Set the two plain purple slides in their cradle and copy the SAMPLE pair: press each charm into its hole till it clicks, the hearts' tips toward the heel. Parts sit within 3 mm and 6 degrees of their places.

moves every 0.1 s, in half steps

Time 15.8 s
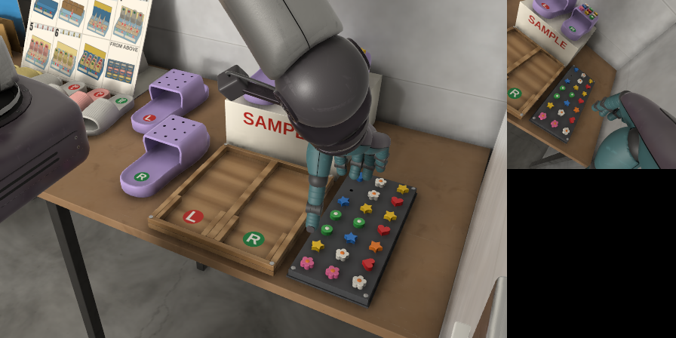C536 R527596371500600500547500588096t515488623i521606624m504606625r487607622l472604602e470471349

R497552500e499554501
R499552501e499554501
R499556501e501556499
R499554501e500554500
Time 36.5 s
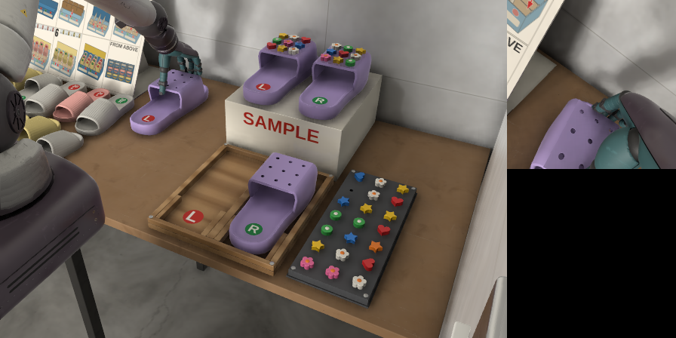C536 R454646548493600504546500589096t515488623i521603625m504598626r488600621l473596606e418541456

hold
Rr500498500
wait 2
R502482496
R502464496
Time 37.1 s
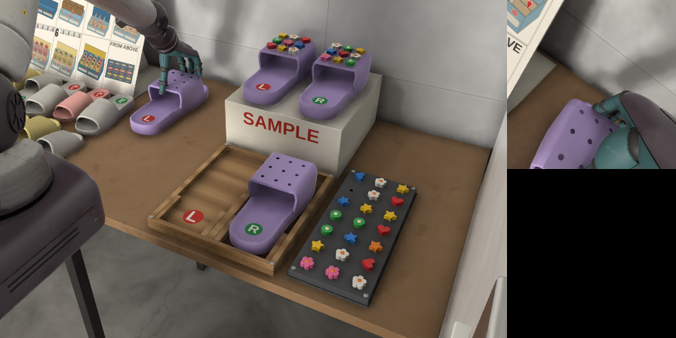C536 R454646548493600503546501589096t515487623i521603625m504598625r487600621l473595607e418541456

R500446494
R500438489
R500444462t500528505i499490502r500497500
R501458428t501521503i499492501m500495500r500497500
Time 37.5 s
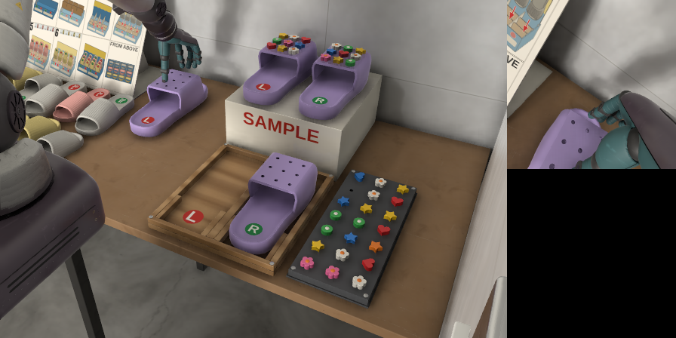C536 R454637547493600503546500589066t515510628i521589628m504593625r487598622l473595607e417534454

R502474394t500507500i500499499m500497500r500497500l500499501
R503486371t500482496i501513497r500495500l500497502
R503496360t500488496i501507496r500495500
R501498357t500490497
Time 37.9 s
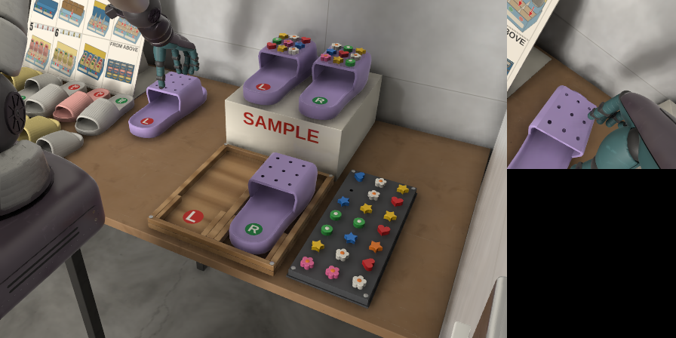C536 R455634528493600504546499589072t515505626i521593628m504590625r488592621l473593608e424518445

R500498366t500497499i500498498
R500498407t500504500i500504500m500498500
Rt500501500i500499500m500499500
R499500484m500501500
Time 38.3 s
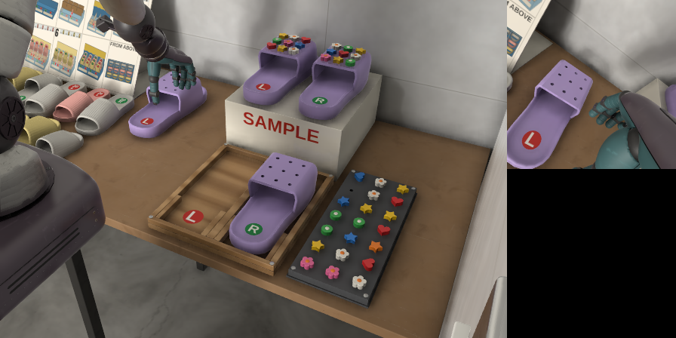C536 R455633511493600504546499589072t515504625i521594626m504589625r488591621l473592608e435509436

Rt500498500m500501500
hold
hold
R500492497t500489500i500511500m500511500r500510500l499509496
R500486500t500480496i500520496m500521497r500521497l499517491
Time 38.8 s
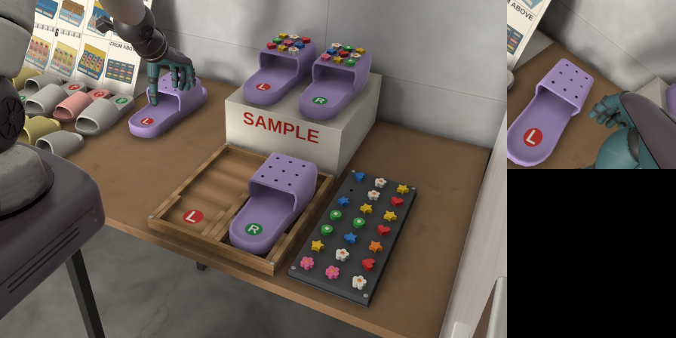C536 R455634511493600504546500589072t515503625i521591625m504590625r488591622l473592608e435508436

R500482511t500482495r500519497
R500486527
R501494557
R499500583
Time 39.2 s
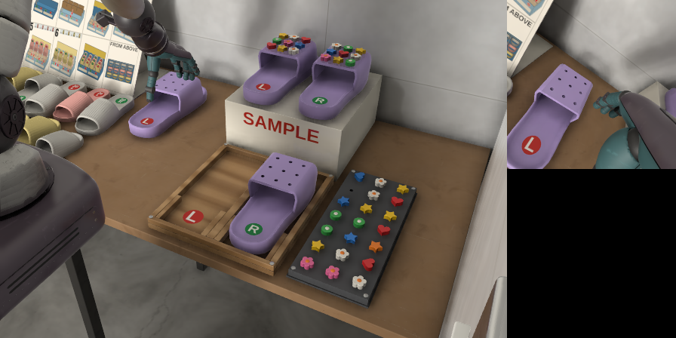C536 R454631515493600504546500589096t515484620i521610622m504611622r487612619l472609599e431509437

R496502610i500501500
R496504624500498500500
R496508624
R496514613
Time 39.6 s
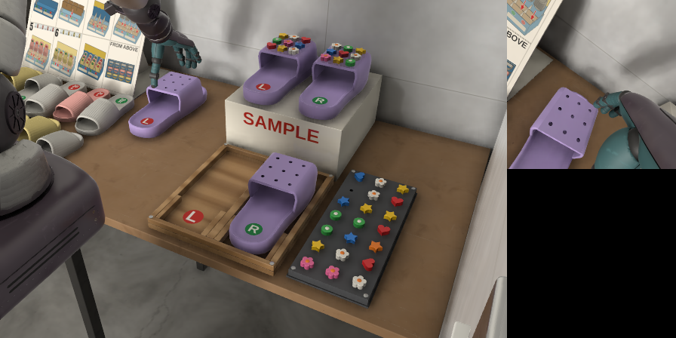C536 R454632531493600503545501589096t515483620i521611621m504611622r487612619l472609599e420521447

R496526578
R497534544
R500528514
R501516501
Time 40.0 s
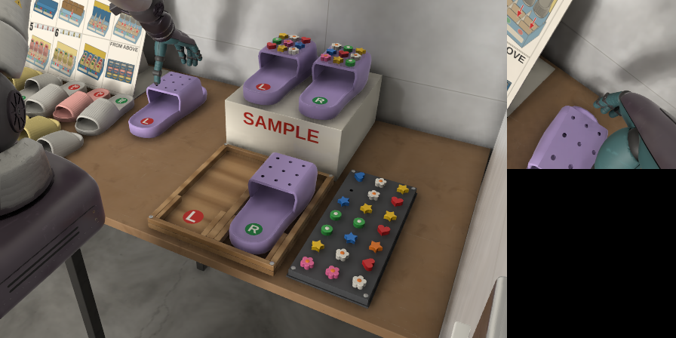C536 R453637545493600503545501589096t515483620i521611622m504611622r487612619l472609599e418532453

hold
R500500497
hold
hold
R500514497
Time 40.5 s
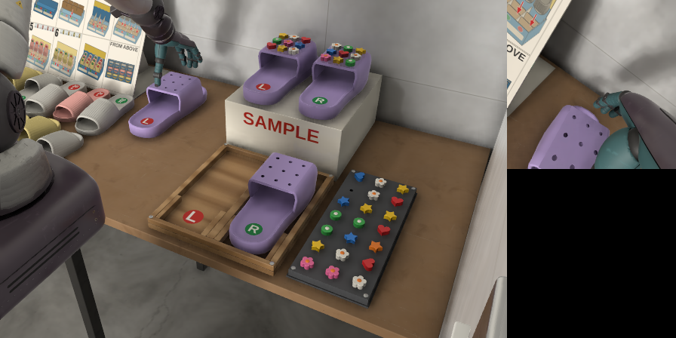C536 R453638545493600503545500589096t515483620i521611622m504611622r487612619l472609599e418533453

R500532497
R501544499
R501542499
R503528497
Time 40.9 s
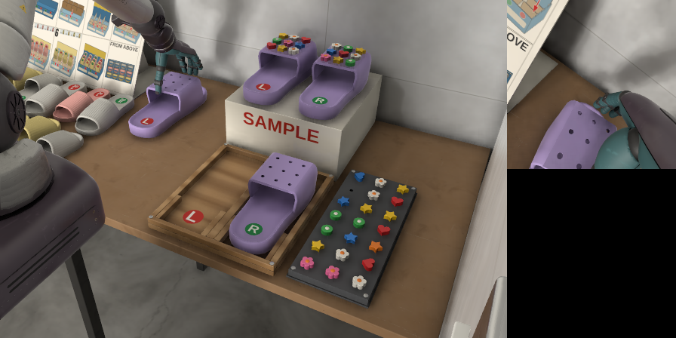C536 R453643545493600503545500589096t515483620i521611622m504611622r487612619l472609599e419537455

hold
hold
hold
Rt500503502i500493503m500495503r500495503l500492505
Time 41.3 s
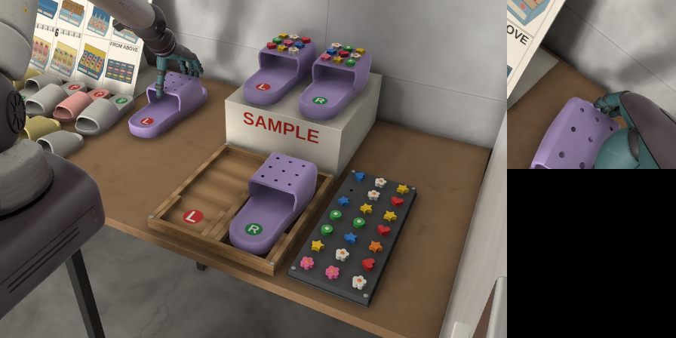C536 R453646545493600503545500589096t515483620i521611622m504611622r487612619l472609599e420538455

Rt500510504i500487504m500489503r500489503l501487507
Rt500510504i500487503m500489502r500488502
R500498497t500509503i500495501m500490501r500489501
Rt500497499i500497501m500499501r500493500l500498501
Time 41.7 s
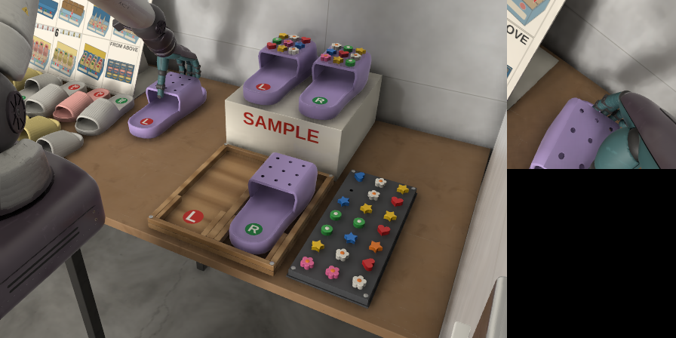C536 R453646545493600503545500589096t515488623i521602624m504599625r487600621l473596606e419538455

Rt500505501i500493502m500500501r500499500
Rt500515502i500489502m500498500r500498500
Rt500524504i500488502m500495500r500498500
Rt500522503
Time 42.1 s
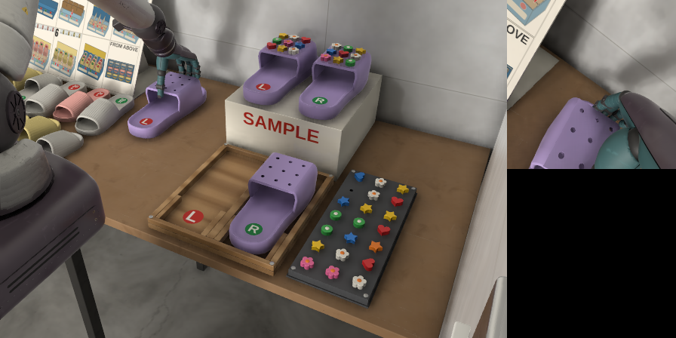C536 R453646545493600503545501589095t516490623i521600625m504599626r487600621l473596606e419538455

Rt499525505i499480501m500490500r500496501l500494503
Rr500495501
Rl500495502
Ri500485501m500494499r501498500l500499501
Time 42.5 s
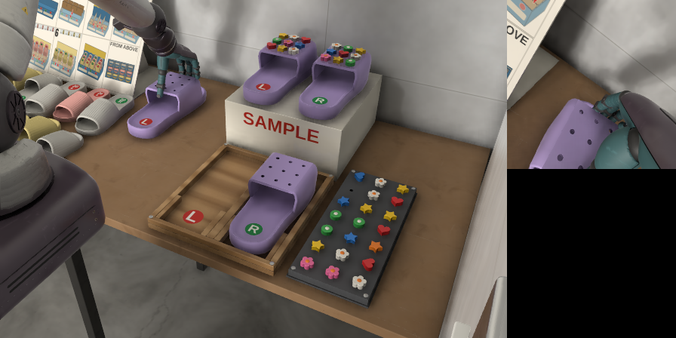C536 R453646545493600502545501589095t515486622i521597625m504595626r487598622l472593608e419538455

hold
hold
R500484497504500499500
R500466497
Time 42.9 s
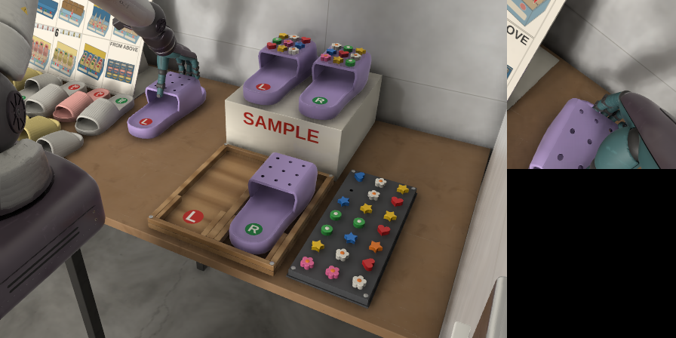C536 R453646545493600502545502589095t515486623i521598625m504596625r488599621l472593608e419538455

R500448497
R502440490
R503444465i499484501r500497501l501501500
R504454434
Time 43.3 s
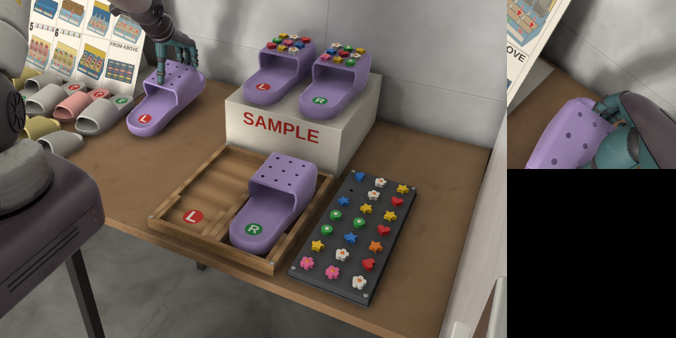C536 R453636542493600504545500589076t515500626i521591625m504591625r488596622l473592608e418531452

R506474398t501520502i500486500m500494500r500497500l500498501
R506488377t501514500i500488500m500495500l500496501
R506496363t500512499i500489500l500495501
R503500360t500512499i500489500m500496500r500497500l500496500
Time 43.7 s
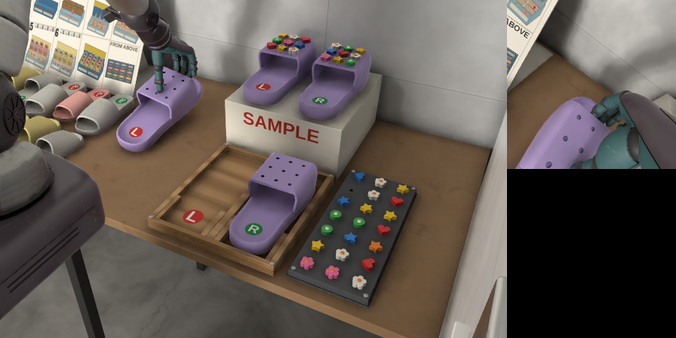C536 R454634523493600504545500589062t516509627i521586625m504587625r488594622l473587609e426516444

R502500359t500512499i500489500m500496500l500497500
R503500360t500512499i500489500m500495500l500497500
R509500360501500499500t499512499r500498500
R516498362t499511499i500491499m500497499l500498500
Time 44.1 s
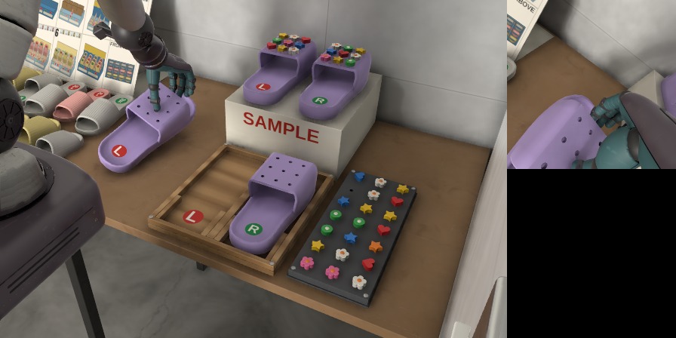C536 R455634500494600504545500589051t515515626i521579626m504582625r488591622l473584609e440506432

R530498365t500503499i500493499m500497500l500495500
R547498371t500505498i500488499m500489500l500487500e595478423
R568500382t500501499i500491500m500490500l500487500e600486420
R586500395t500496499i500499500m500497500l500493500e599494416
